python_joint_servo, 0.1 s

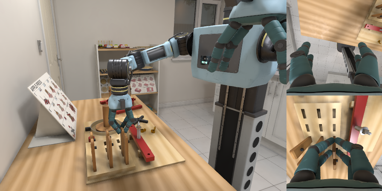R joints 70 26 -77 85 -108 92 69, 506 -89 908, 0 0 -100, -98 21 0, 0, tips 19 -5 132, 19 8 132, -19 11 132, -19 -12 131. L joints 126 66 -99 108 -68 108 -45, 409 292 1167, 0 0 -100, 0 -100 0, 112, tips 19 66 131, 19 -66 131, -19 -66 131, -19 66 131. Torso joints 721. Base. Camera 744 470 1212, -49 -82 -28, -86 51 0
right.servo_j([1.217, 0.449, -1.338, 1.487, -1.893, 1.613, 1.203])
right.gripper.move(0.000)
right.move_thumb(0.019, -0.005, 0.132)
right.move_index(0.019, 0.008, 0.132)
right.move_middle(-0.019, 0.011, 0.132)
right.move_ring(-0.019, -0.012, 0.131)
left.servo_j([2.196, 1.149, -1.728, 1.892, -1.192, 1.880, -0.789])
left.gripper.move(0.112)
left.move_thumb(0.019, 0.066, 0.131)
left.move_index(0.019, -0.066, 0.131)
left.move_middle(-0.019, -0.066, 0.131)
left.move_ring(-0.019, 0.066, 0.131)
torso.move(0.721)
base.move(0.000, 0.000, 0.000)

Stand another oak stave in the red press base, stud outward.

right.servo_j([1.224, 0.453, -1.333, 1.495, -1.887, 1.622, 1.205])
right.move_thumb(0.019, -0.002, 0.129)
right.move_index(0.019, 0.004, 0.129)
right.move_middle(-0.019, 0.002, 0.129)
right.move_ring(-0.019, -0.004, 0.128)
